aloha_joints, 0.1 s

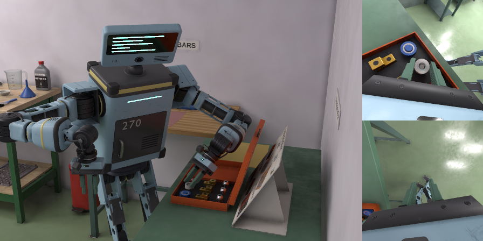R joints 105 77 -90 121 90 -89 -101, 378 -378 1006, 0 0 -100, -57 -82 0, 31. L joints 70 41 -69 109 92 -58 137, 410 45 929, -8 -70 -71, -99 12 0, 37. Torso joints 478. Base. Camera 1715 -908 1739, -78 54 -32, 57 82 0
[1.225, 0.715, -1.207, 1.896, 1.605, -1.013, 2.400, 0.34, 1.837, 1.352, -1.563, 2.119, 1.563, -1.560, -1.762, 0.28, 0.478, 0.000, 0.000, 0.000]

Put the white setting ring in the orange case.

[1.217, 0.713, -1.210, 1.891, 1.599, -1.006, 2.392, 0.26, 1.837, 1.352, -1.563, 2.119, 1.563, -1.560, -1.763, 0.28, 0.478, 0.000, 0.000, 0.000]
